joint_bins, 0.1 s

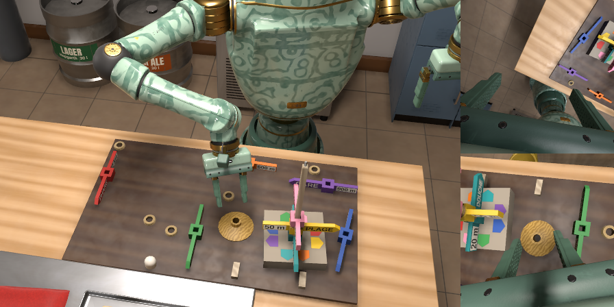R joints 104 57 -108 123 -145 75 -131, 515 -229 899, 47 7 -88, 12 -99 -1, 52. L joints 143 43 -111 95 162 -120 89, 481 240 1153, 0 0 -100, 0 -100 0, 110. Torso joints 272. Base. Camera 1269 -294 1890, -67 6 -74, 9 100 -1

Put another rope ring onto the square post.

122 145 127 125 128 103 117 120 128 128 128 128 128 128 128 255 128 128 128 128
